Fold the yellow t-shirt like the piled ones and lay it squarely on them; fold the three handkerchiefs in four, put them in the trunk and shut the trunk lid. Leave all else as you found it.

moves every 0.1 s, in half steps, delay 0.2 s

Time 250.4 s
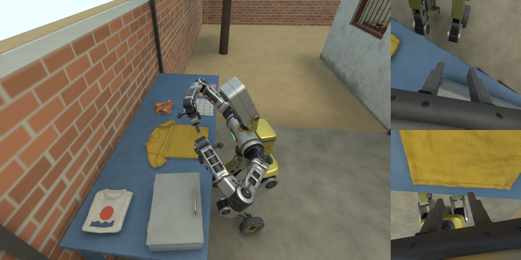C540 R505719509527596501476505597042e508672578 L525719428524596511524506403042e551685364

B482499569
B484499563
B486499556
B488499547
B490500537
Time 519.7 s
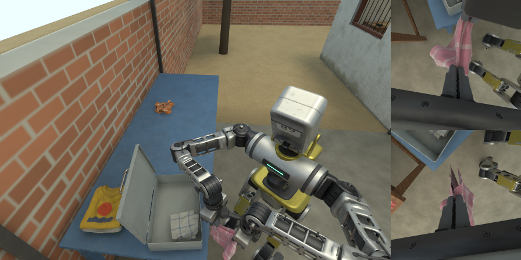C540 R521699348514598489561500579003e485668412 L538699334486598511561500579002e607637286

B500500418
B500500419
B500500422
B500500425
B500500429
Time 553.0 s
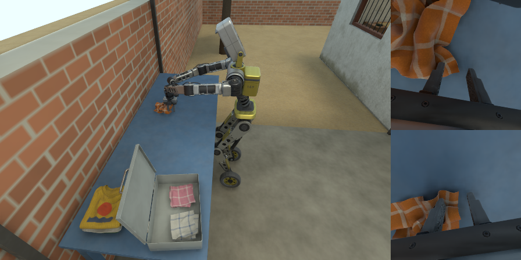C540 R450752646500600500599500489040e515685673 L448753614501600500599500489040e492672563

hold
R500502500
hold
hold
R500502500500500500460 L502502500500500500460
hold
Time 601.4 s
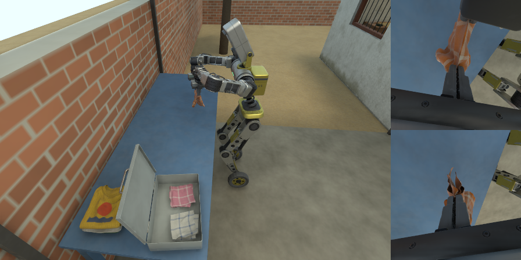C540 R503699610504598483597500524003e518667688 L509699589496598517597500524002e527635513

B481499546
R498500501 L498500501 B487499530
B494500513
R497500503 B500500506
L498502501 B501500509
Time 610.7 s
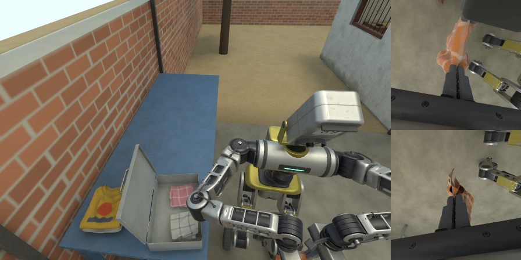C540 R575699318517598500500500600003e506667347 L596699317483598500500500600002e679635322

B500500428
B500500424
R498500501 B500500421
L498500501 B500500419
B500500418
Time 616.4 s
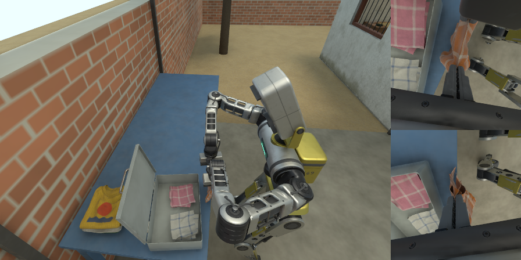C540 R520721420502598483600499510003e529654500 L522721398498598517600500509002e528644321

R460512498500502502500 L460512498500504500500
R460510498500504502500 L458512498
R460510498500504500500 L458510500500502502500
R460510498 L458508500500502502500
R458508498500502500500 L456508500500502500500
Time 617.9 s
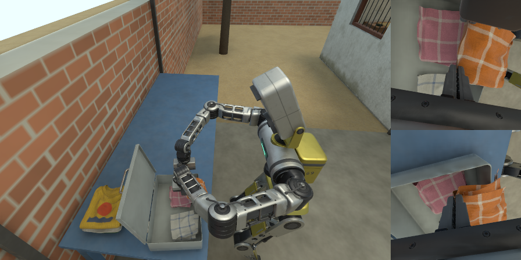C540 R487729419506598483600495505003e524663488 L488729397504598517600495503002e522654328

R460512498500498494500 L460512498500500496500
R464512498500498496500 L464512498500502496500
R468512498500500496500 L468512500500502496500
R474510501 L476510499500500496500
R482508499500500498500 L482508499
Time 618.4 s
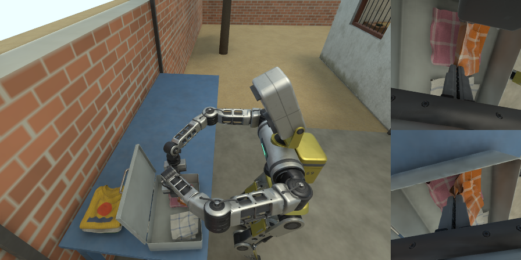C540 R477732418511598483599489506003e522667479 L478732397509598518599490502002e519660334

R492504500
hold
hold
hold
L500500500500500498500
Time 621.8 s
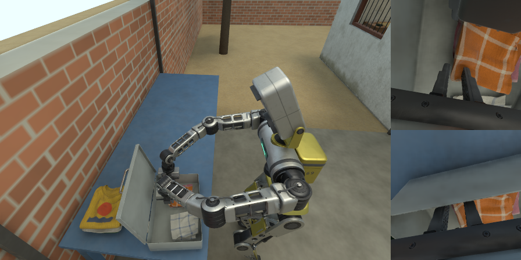C540 R465747418499599483600501504030e522675469 L466747397498598517600502504030e518669342

R494494502500500506500 L494496500
R494492500 L496492500500500502500
R496486500 L496486500
R500472500 L498472498e498478498
R504458504 L502458496
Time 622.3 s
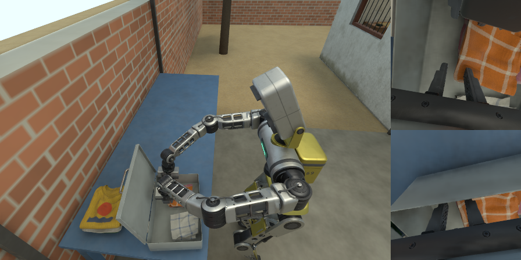C540 R462746419494598483600507503030e521674471 L464746397493598517600507505030e518668341

R508444506 L510444495
R514434509 L516434493
R526428509500500498500 L524428493500500498500
R533426512500500496500 L532426492500500496500
R537432512500500494500 L539432490500502494500e514456471
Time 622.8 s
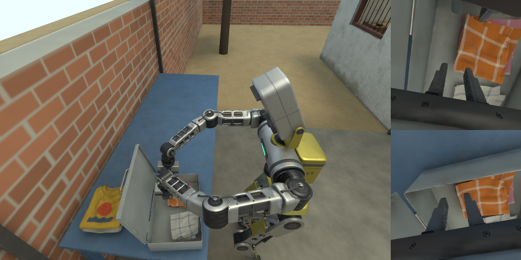C540 R464733420493598483600507503030e521667476 L465734396492598517600507505030e519660337

R538444510 L538444492e513460475
R524468507500500496500 L526468495
R510490503 L510490499500500498500
R500500500
hold
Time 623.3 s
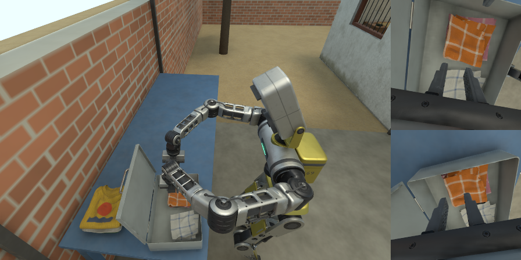C540 R473718422497598483600504503030e523658485 L474718394495598517600504504030e522650330

hold
hold
R506490504500498500500 L500492498498500500492
R514476509502498498500 L502482496
R521460515504498498500 L504468494498500500500
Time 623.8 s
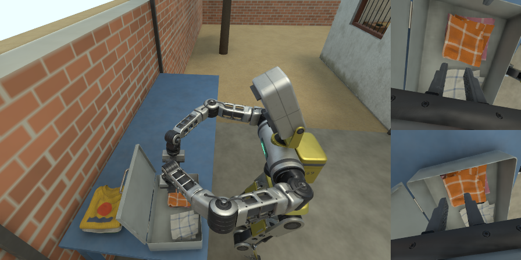C540 R473717422497598483600503503030e523658485 L474718394496598517600504504030e522650330

R527452521506496498500 L506462492496500498500
R536448532508494496500 L506456492496500498500
R544450540510494497500 L506450492496500500500
R550456545508494498500 L507448490494500500500e510468501
R554462549506494498500e531470554 L507448490494500498500
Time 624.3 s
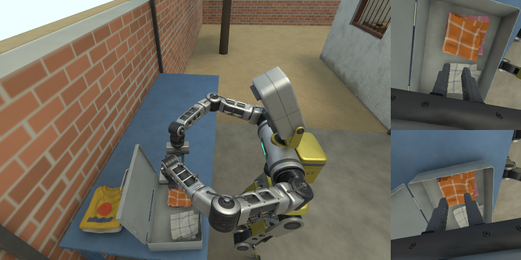C540 R480706429500599488600501507030e525651490 L475708392497599514600503504022e523646329

R555468553504494498500 L509450490494500498500
R553472553504494500500 L507448490
R553476555504494500500 L507448490496500500500
R553478557504494500500 L507448490494500498500
R553480557504494498500 L507450490494500498500
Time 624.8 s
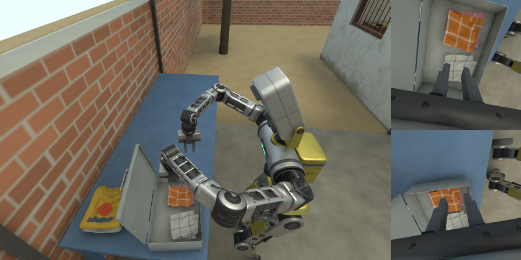C540 R495696442500600493599501513030e534644505 L477694389497599510600502504022e525639329

R553484559504494498500 L507450490496500500500
R553486559504496500500 L507450490496500500500e510472507
R553488559504496500500 L507448490494500498500e512470509
R553490561504494498500 L509448490494500498500
R551492561504494498500 L507450490494500500500
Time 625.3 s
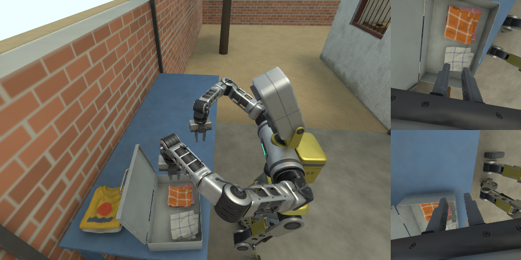C540 R509692458500600496598501517030e546644519 L479680386498600505600501504022e528632330

R547494557504496500500 L507454490
R541498550504496500500 L506458492496500498500
R532500540 L504468494496500498500
R523500529 L502478496
R511498515 L502488498
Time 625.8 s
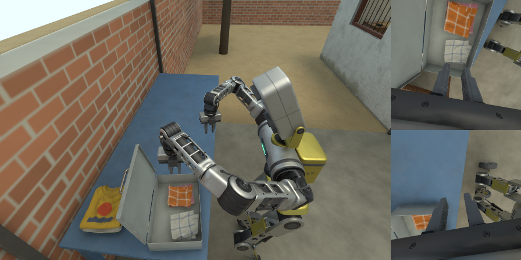C540 R522690473500600499598500522030e561647531 L481667384500600501600500504022e530627332

L500496498
R500500500
hold
hold
hold
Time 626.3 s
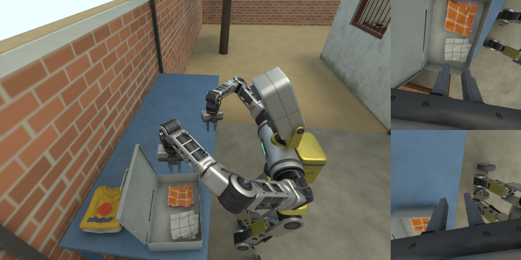C540 R524690476500600500598500522030e566648533 L481665384500600501600500504022e530626333

B504500500
B515500500
B529500500
B543500500
B553500500
L498502500 B558500500
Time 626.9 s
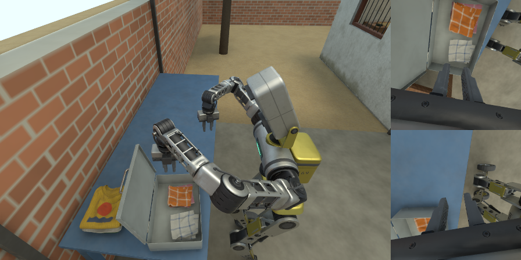C540 R516690476500600500598500522030e560648534 L473665384499600500600500504022e524626333

B557500501
B550500501
B539500500
B526500500
hold
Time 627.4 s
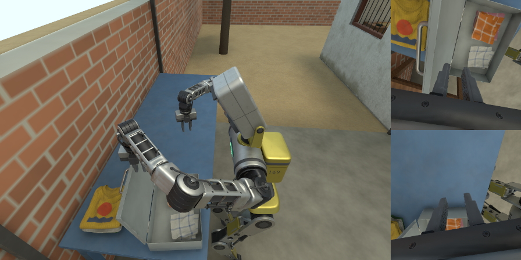C540 R486690477500600500598500522030e530648535 L443666385500600500600500504022e495626334

hold
hold
hold
hold
hold
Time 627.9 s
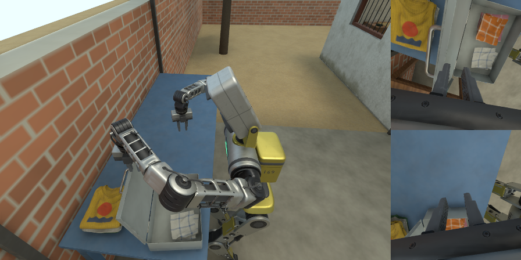C540 R483690477500600500598500522030e524648535 L440665385500600500600500504022e489626334

hold
L494500500
L486500499500500498500
L478500499
L472500499500500496500
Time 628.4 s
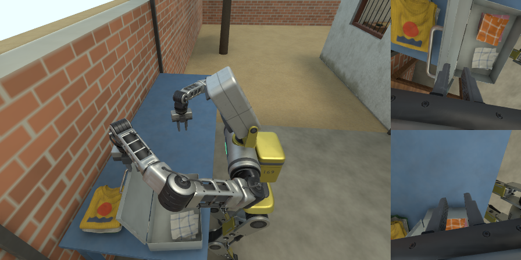C540 R482690477500600500598500522030e524648535 L439665385500600501600500504022e489626334

L468500498500500496500
L466502498500500496500
L464502500500500494500
L464502500498500494500
L464506498498500494500
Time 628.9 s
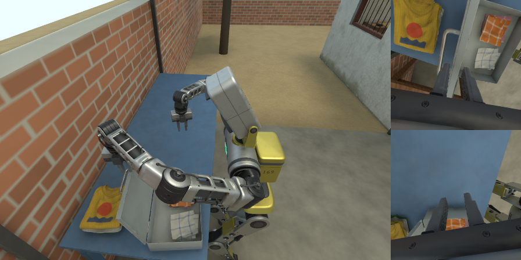C540 R482690477500600500598500522030e524648535 L431665384504600501600496504022e485628341

L468510498500500494500
L478522499
L488532499
L496536498
L500538500
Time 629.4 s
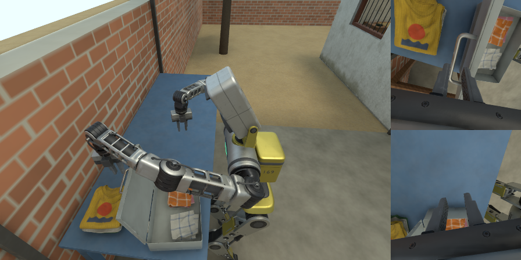C540 R482690477500600500598500522030e524648535 L423669384509600501599491504022e481633354

L502538500e499506478
L504536500
L504532500
L502530500
L502524500
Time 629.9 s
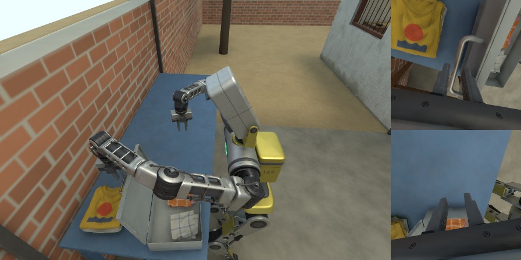C540 R482690477500600500598500522030e524648535 L423679384509600501600491504022e480636349

L502518500
hold
L500502500
hold
hold
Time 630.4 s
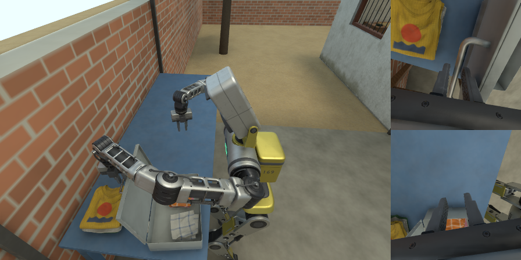C540 R482690477500600500598500522030e524648535 L424684384509600501600491504022e480638346

L502500500500502500478
hold
L504500500
hold
L504500500
hold
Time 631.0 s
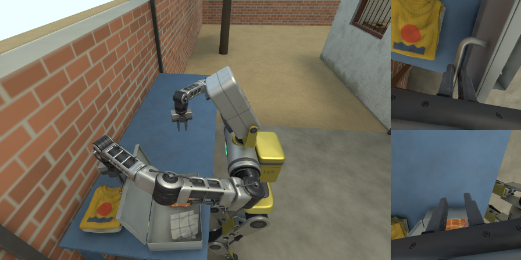C540 R482690477500600500598500522030e524648535 L424684384509600501600491503010e480638346

hold
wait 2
L508498500500498500500
L516494501
L526492501500498502500
L532490500500498504500
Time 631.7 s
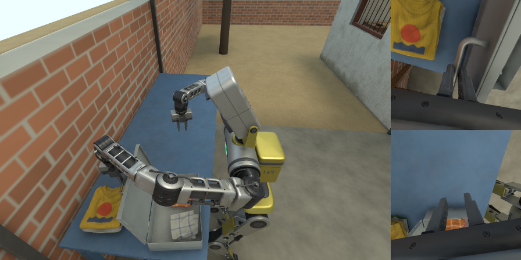C540 R482690477500600500598500522030e524648535 L425683384508600500600492503010e480637344

L540490500500500504500
L542490500500500504500e520480465
L544492500500500504500e520480467
L544494500500498504500e518484469
L544496500500498504500
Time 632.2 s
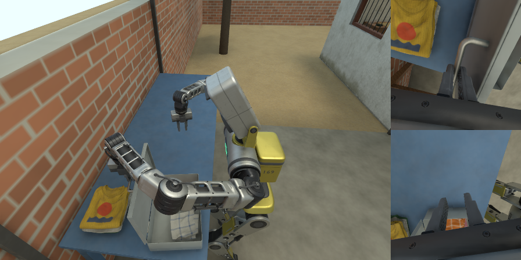C540 R482690477500600500598500522030e524648535 L434681385504600500600496503010e484633335

L544498500500500504500
L544498500500500504500
L544500500500498504500
L544502500500498504500
L544504500500500504500
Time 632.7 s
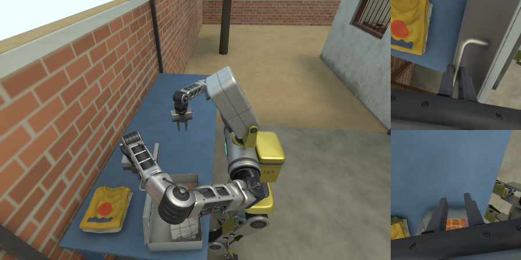C540 R482690477500600500598500522030e524648535 L446679385498600500600502503010e489630327

L542506500e517490481
L542508500500500502500
L542510500
L542512500
L542512500500498500500
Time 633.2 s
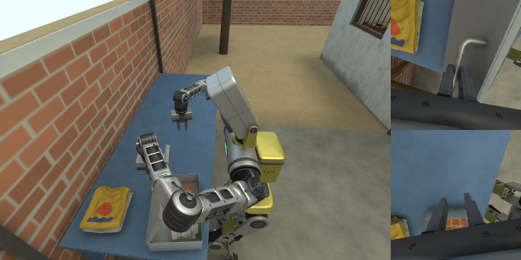C540 R482690477500600500598500522030e524648535 L458681386494600500600506503010e493628321

L540514500
L540516500
L538518500500500500500
L538520500500500502500e508496492
L536522500e508496494
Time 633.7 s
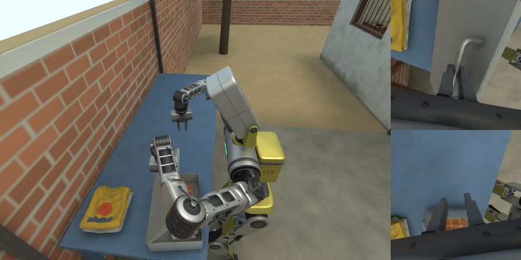C540 R482690477500600500598500522030e524648535 L469685386494600500600506504010e496629318

L536524500
L534524500
L534526502500500500500
L532528502
L530530502
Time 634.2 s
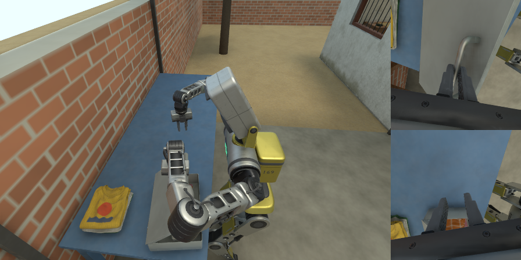C540 R482690477500600500598500522030e524649535 L480691386492600500600508503010e497629316

L530532502500500500500
L528534501
L526534501500500498500
L526534501500500496500e492504508
L524536501500500496500
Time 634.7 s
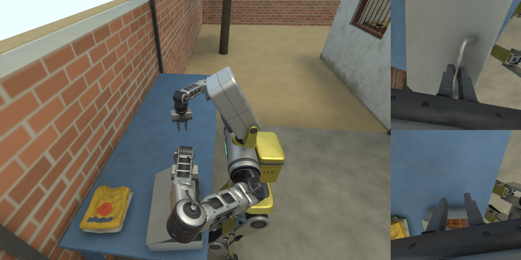C540 R482690477500600500598500522030e524648535 L488700387492600500600508504010e496631316

L522536501500500496500
L522538501500500496500
L520538501500500496500
L518538501500500494500
L514538501500500494500
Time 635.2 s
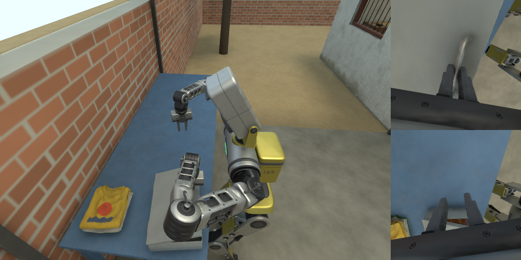C540 R482690477500600500598500522030e524648535 L495710387494600500600506504010e492634318

L514538501
L510534501500500496500
L508530500
L506522500e492508508
L504516500500500498500e496502508
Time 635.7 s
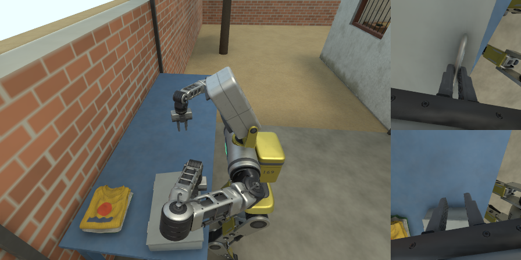C540 R482690477500600500598500522030e524648535 L499721387498600500600502504010e488639321

L502512500
L502508500
L500504500
hold
hold
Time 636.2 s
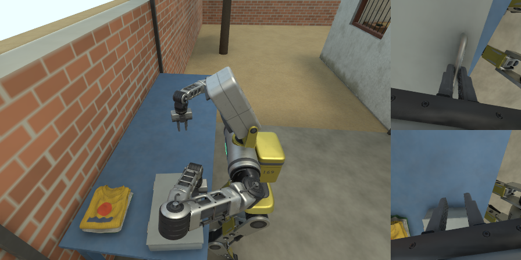C540 R482690477500600500598500522030e524648535 L500725387499600500600501504010e487641322

L502504500500500498535
L502502500
hold
L500498500
L500496500
L500494500
L500488500
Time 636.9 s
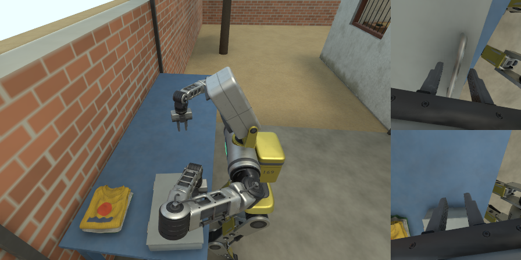C540 R482690477500600500598500522030e524648535 L500725387500600500600500504045e487641322

L500480498
L500464498
L498450500
L492436502
L484428501
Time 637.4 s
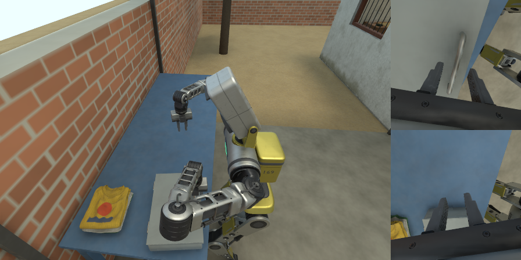C540 R482690477500600500598500522030e524648535 L500720387500600500600500504045e489639321

L486424499
L490426499e527466489
L492432500
L492440502
L494456500
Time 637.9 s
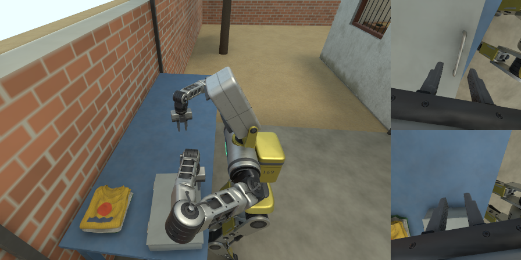C540 R482690477500600500598500522030e524648535 L497701387500600500600500504045e496631316

L496470500
L498484500
hold
hold
hold
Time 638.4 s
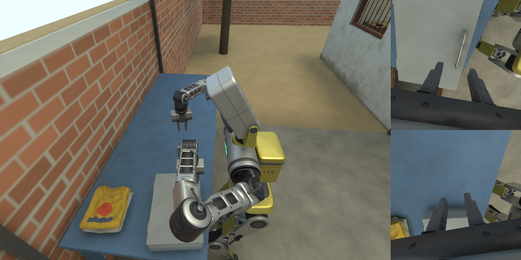C540 R482690477500600500598500522030e524648535 L496690387500600500600500504045e499627315

hold
hold
hold
hold
hold
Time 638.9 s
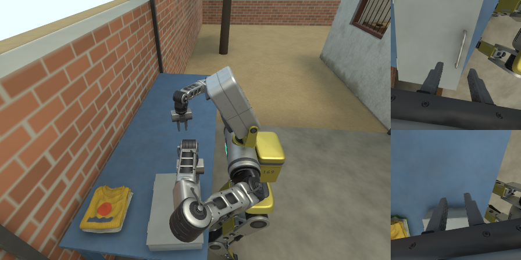C540 R482690477500600500598500522030e524648535 L496690387500600500600500504045e499627315

hold
hold
hold
hold
hold
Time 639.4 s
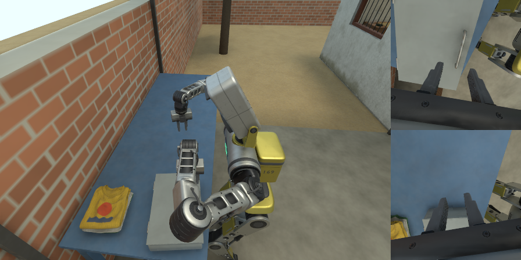C540 R482690477500600500598500522030e524648535 L496690387500600500600500504045e499627315

done
